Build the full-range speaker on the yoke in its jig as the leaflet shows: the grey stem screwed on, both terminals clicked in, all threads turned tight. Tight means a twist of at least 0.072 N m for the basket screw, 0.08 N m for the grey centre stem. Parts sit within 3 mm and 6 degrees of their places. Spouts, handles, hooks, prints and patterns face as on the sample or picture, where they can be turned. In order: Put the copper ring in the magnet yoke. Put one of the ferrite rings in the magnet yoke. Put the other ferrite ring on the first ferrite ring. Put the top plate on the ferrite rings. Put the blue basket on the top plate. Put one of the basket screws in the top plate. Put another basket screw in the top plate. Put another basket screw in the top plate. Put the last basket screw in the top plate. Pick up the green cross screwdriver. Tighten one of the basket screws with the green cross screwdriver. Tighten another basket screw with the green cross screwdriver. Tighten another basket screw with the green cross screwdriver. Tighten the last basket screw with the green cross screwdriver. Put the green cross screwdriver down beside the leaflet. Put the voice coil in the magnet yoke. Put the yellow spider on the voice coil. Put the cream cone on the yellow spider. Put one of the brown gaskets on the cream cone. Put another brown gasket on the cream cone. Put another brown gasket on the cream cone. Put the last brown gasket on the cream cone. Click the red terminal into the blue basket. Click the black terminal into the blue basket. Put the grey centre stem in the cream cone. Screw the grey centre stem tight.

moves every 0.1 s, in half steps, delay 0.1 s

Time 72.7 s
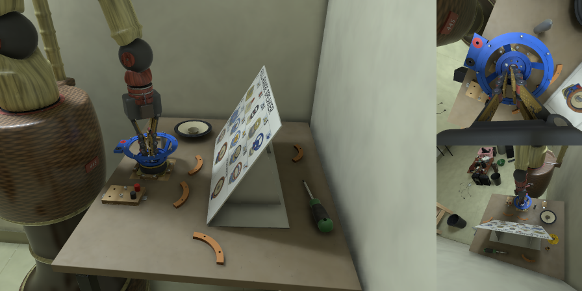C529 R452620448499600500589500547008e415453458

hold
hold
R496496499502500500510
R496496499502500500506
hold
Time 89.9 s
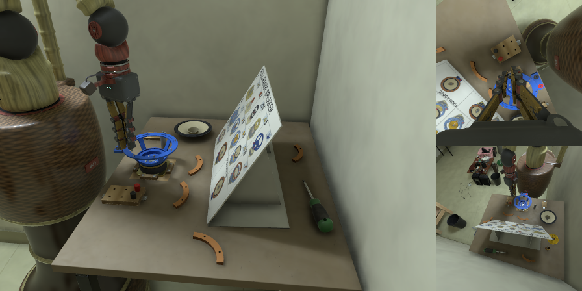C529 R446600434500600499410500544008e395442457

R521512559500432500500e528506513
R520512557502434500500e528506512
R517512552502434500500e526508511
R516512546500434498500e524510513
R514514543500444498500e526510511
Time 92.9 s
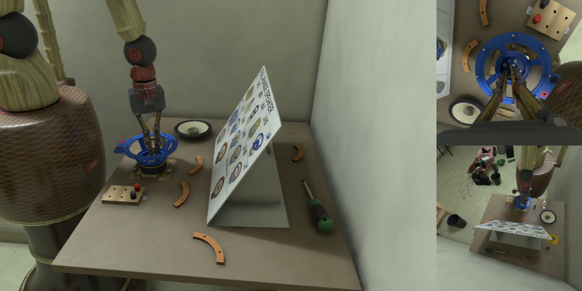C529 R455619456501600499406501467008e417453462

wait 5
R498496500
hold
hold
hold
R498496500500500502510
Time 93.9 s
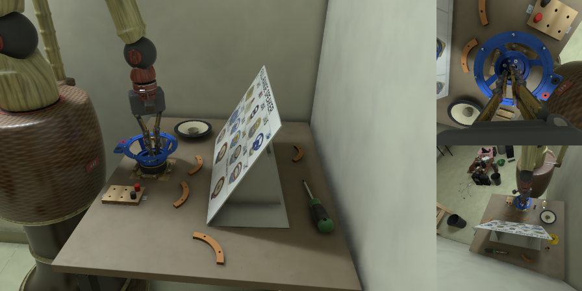C529 R455620456501600499406501467008e417453462

R498496500500500502506
hold
hold
hold
hold
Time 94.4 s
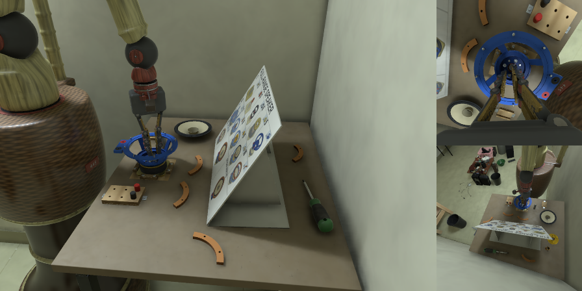C529 R455620456500600499406500467014e417453463

hold
R498498498
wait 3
R496482499
R499466496
R507440483
R517426467500500500533
R530430449500506498500
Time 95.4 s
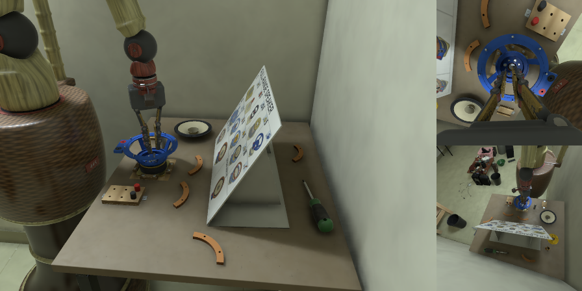C529 R456612454500600499406500467014e409447462

R537450436500518500500
R542470429502546500500
R543482427500572500500
R546490417500578500500
R553492406500572500500
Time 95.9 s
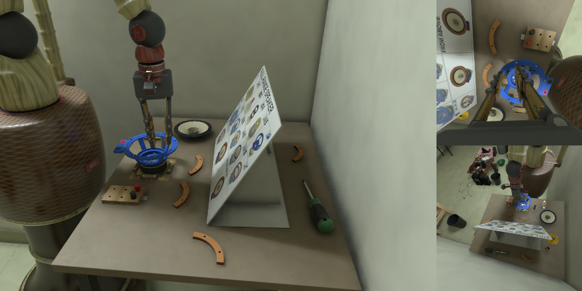C529 R466603437500600500400500503038e410447455

R558494399500566500500
R558494397498564500500
R558496399498562500500
R558496399498562498500
R558494399498562498500
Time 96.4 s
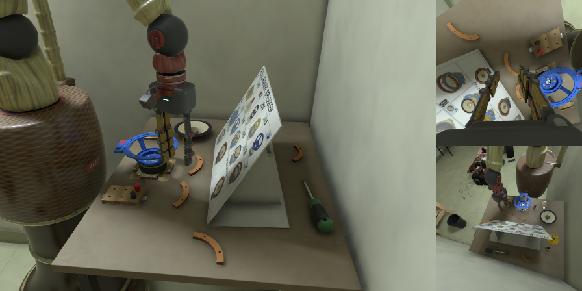C529 R481602412500600500418499557047e420455442

R558494399498562500500
R558494399498562500500
R560496401498564500500
R560494401498564498500
R559494403498562498500
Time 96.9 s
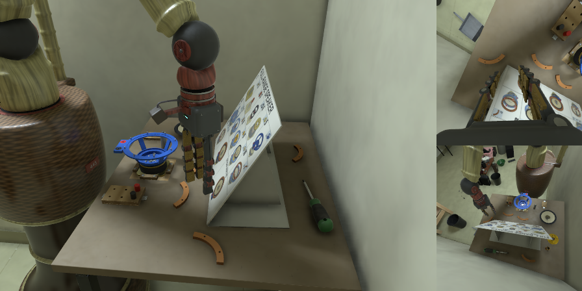C529 R497601386499600500460499592047e430466429

R560494401498566498500
R562496408498570500500
R570496424498578500500
R577494448498582498500
R589492482498582498500
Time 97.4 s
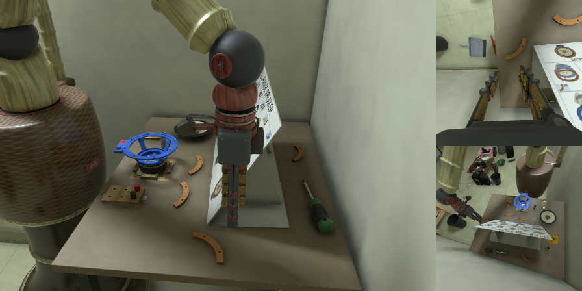C529 R514601363499600500522500598047e440482417

R599490515498576498500
R600492550498572498500
R592494571498568498500
R586492582500566498500
R582492583500566498500
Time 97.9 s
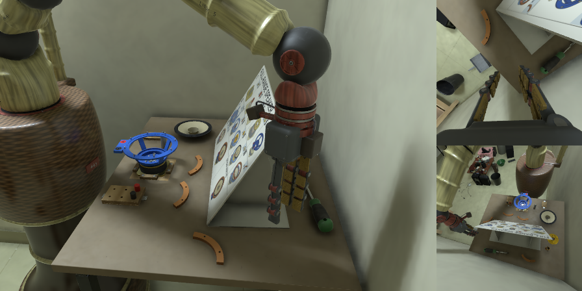C529 R538600371499600500576501565047e453495422

R578498582500572498500
R576510582500576498500
R570522572500566498500
R559538562502548500500
R542562547500526498500
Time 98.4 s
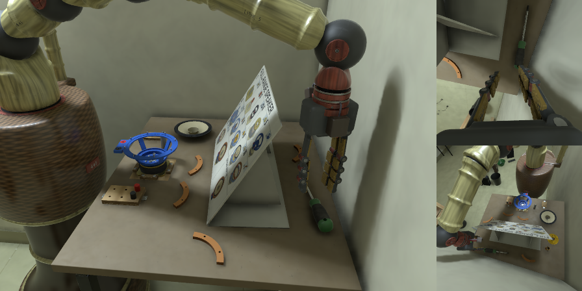C529 R558603391499600499599501511047e464510431

R528578534500510498500
R511568516
R501546506
R496518499
R494504501
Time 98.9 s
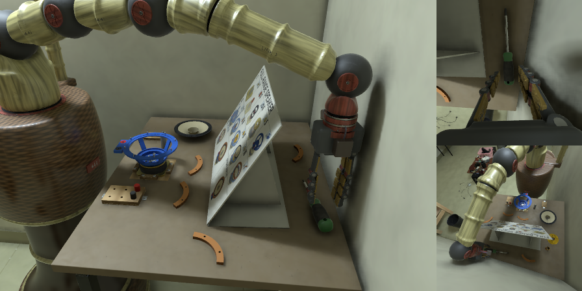C529 R564619397499600500600501503047e468522433

hold
hold
hold
hold
R492496500
hold
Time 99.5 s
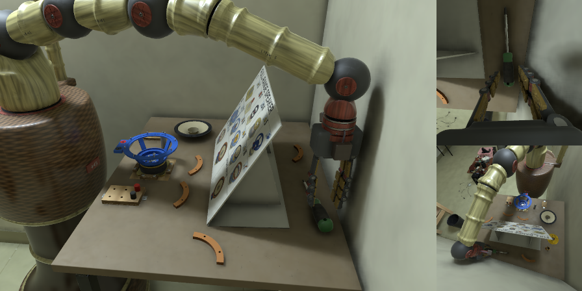C529 R564619397500600500600500503047e468521433

hold
hold
R496506501
R494516501
R494524501
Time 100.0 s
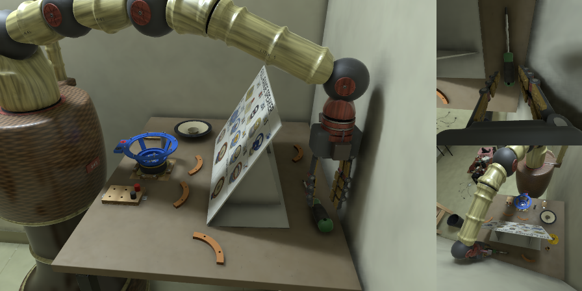C529 R563620397500600500600500503047e468522432

R494524501
R494524501
R494522501
R496518501
R496516501
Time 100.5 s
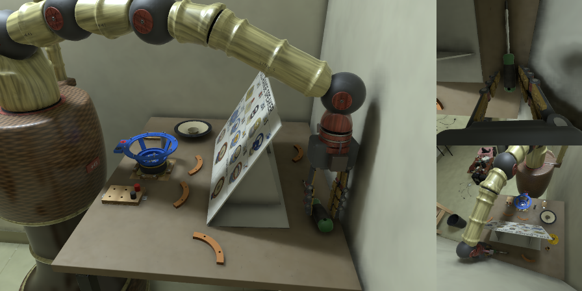C529 R563627397500600500600500503047e468526432

hold
hold
hold
R494496501500502500483
hold
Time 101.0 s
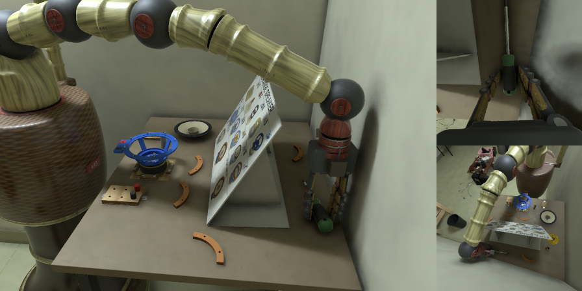C529 R563629397500600500600500503047e469527432

hold
hold
hold
hold
hold
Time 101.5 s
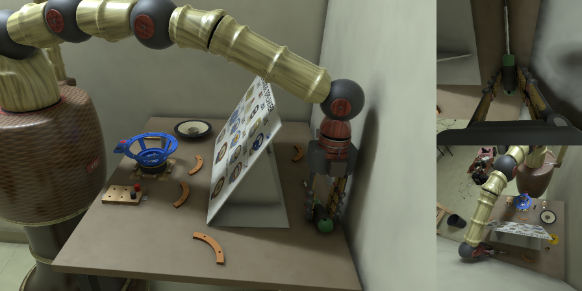C529 R563629397499600500600501502033e469527432

hold
hold
R496496501500500500496
hold
hold
hold
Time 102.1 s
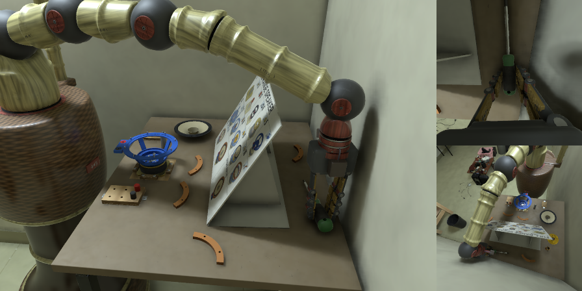C529 R563629397499600500600501502033e469528432

hold
R494480501
R494462501
R496428501
R491406502
R492386500
R490382500
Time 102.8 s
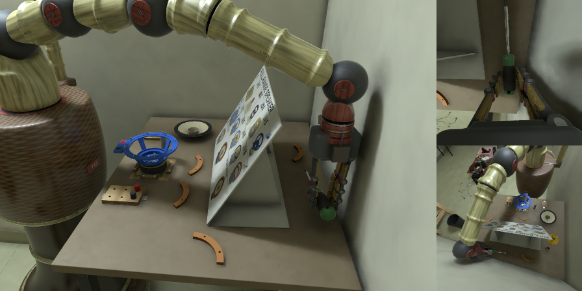C529 R563615397500600500600500502033e466515433

R490382500
R490380500
R486380499
R482382499
R478382500
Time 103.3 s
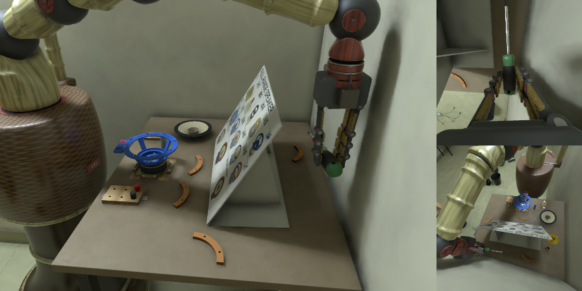C529 R561586396500600500600500502033e462500434

R474382499
R468384498
R458388496500500500500
R440400493492500500500
R422420491485502501500
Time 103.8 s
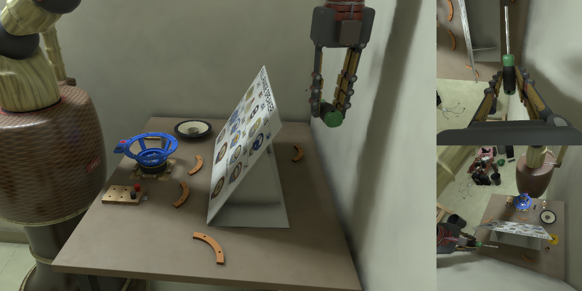C529 R554557396500600499600500502033e453482436

R405460488481504503500
R395502486481504503500
R391536485481504503500
R393544486483504503500
R393544486485502503500
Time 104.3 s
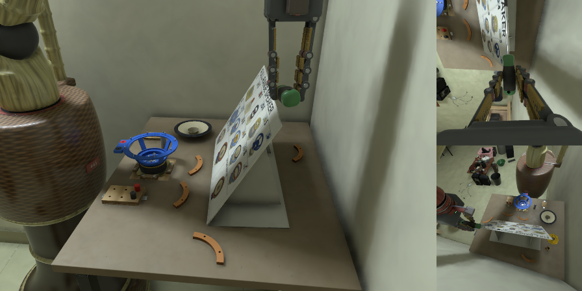C529 R530555392499599483600501499033e433459443

R393542486485502503500
R391542485485504501500
R392542488485504501500
R393542486485502501500
R393544486485502501500e464478507
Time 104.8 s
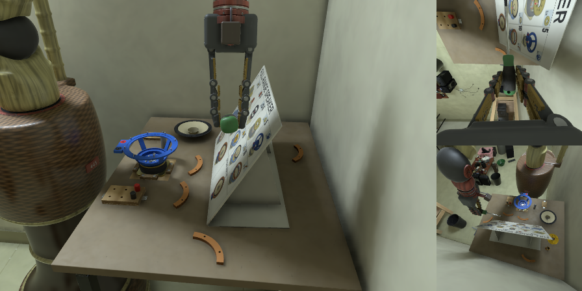C529 R503567389498595470600501497033e418450447

R393544486485504501500
R395542486485504501500
R392544488485504503500
R393544486484502501500
R395542486484502501500
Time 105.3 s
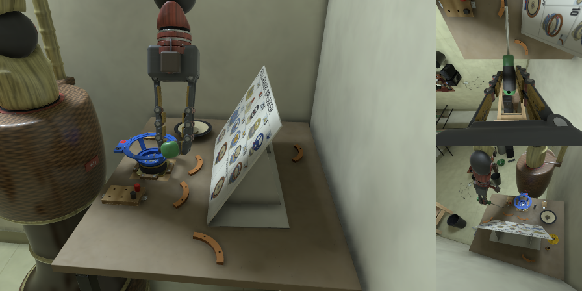C529 R476579385496591458600501494033e407446450

R392542488484504501500
R392544488484504501500e480510500
R395546486482504501500e484516497
R397548486482504501500
R403552487485504501500
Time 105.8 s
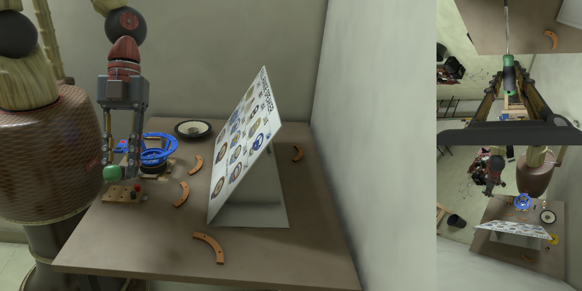C529 R450591381496583445600500492033e400448450

R427558490491502502500
R454562493496500501500
R480554496
R494538499
R500516500
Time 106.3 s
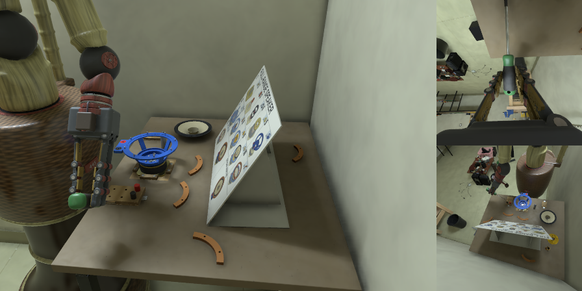C529 R436606379494580440600500491033e401457447

hold
R498496502
hold
hold
hold
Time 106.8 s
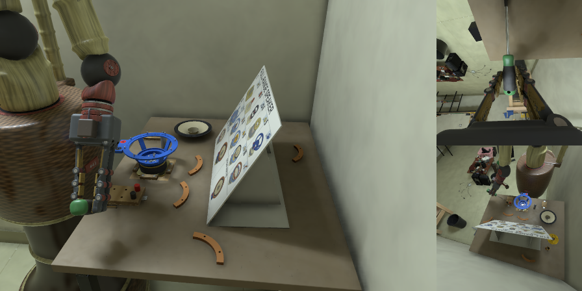C529 R437607379495580440600500491033e402458446

hold
R500498502
R502498502
hold
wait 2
R499492516
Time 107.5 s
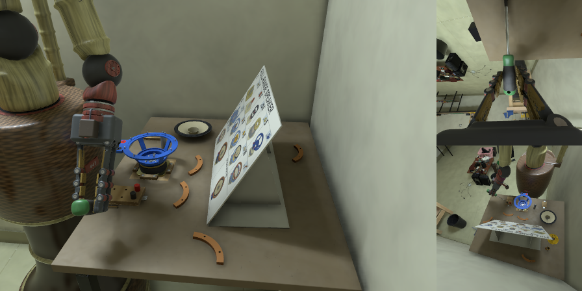C529 R437607380495580440600500491033e402458446

R498488532502500500500
R500482535506500499500
R499478524513502498500
R502476521518500499500
R502474523521500498500
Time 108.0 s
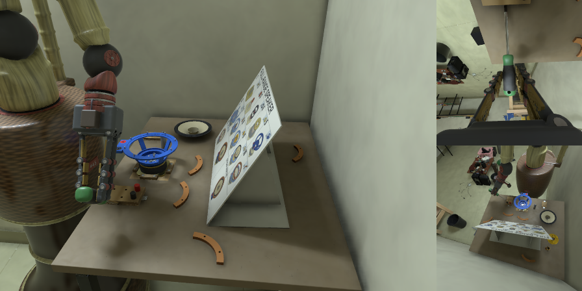C529 R437604386495584446600500491033e400453449

R501470527523500498500
R500468531525500497500
R501470535527500497500
R503474537529502497500
R503476539529502497500
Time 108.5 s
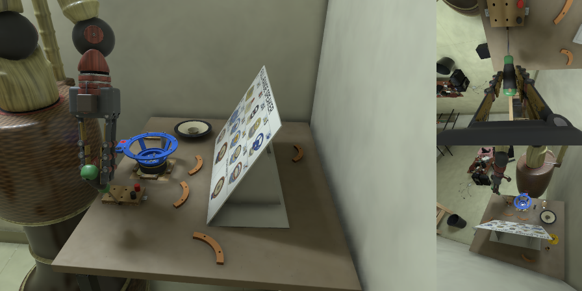C529 R438597394497594466600500491032e396442449

R502478541529500497500
R502482541527500497500
R502486541527500497500
R501490539527500497500
R501494537525500499500
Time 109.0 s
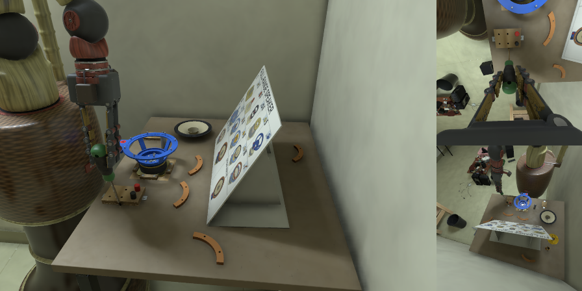C529 R439593404499599488600500491032e393438449

R500496533521500498500
R501500529516500499500
R499500518513500498500
hold
R496502501502500500500
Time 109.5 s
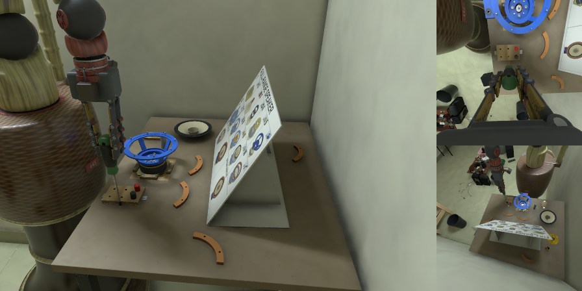C529 R440592410500600500600500491032e393437448

R496502501
hold
hold
R496502501500500500490
R496502501500500500490
R498502502500500502490
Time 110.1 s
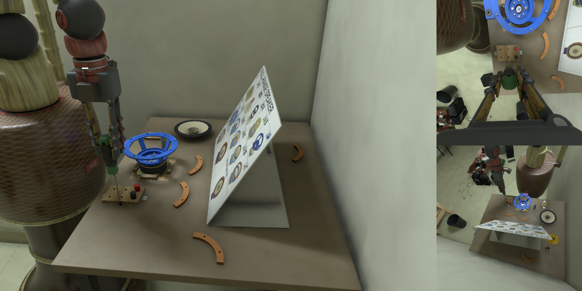C529 R440592410500600500600500491032e393437448

hold
hold
hold
R494498497
R495490493
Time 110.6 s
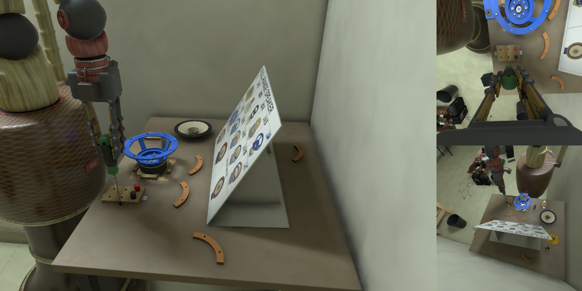C529 R440592410500600500600500491031e393437448

R495478493500500500500
R497462495
R500446508
R508434524
R508440532500488500500
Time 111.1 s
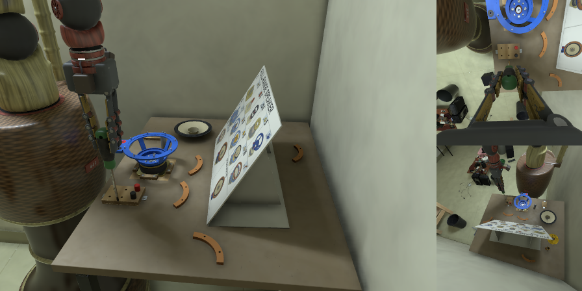C529 R440584410500600500600500491031e386434454

R507460526500464500500
R505480517502444500500
R504488511502434502500
R502490509500430500500
R502488511500430500500
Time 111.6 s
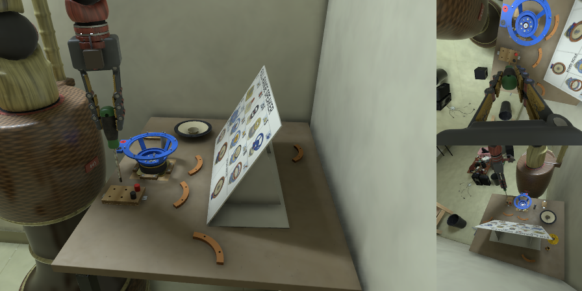C529 R442577415499600500595501530031e383433459

R501488515500430500500
R503486515500428500500
R503486515500428500500
R503486517500428500500
R504486519500430500500
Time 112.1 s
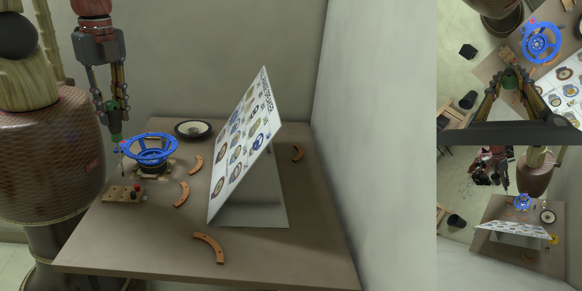C529 R443574418499600500559501580031e380432461

R506486522500430500500
R506484522500428500500
R506484522500428500500
R506484523500428500500
R506484523500430500500
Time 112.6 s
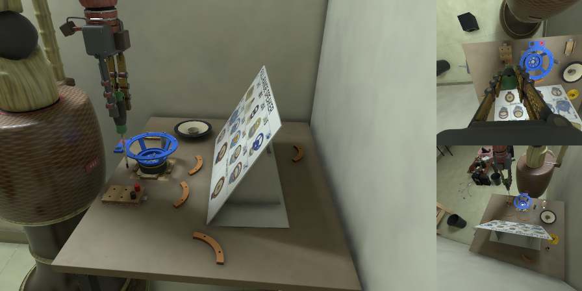C529 R445571424499600499501501600031e378432464

R506484522502428500500
R506484522502428500500
R506484522500428500500
R506484523500430498500
R506484523500430498500
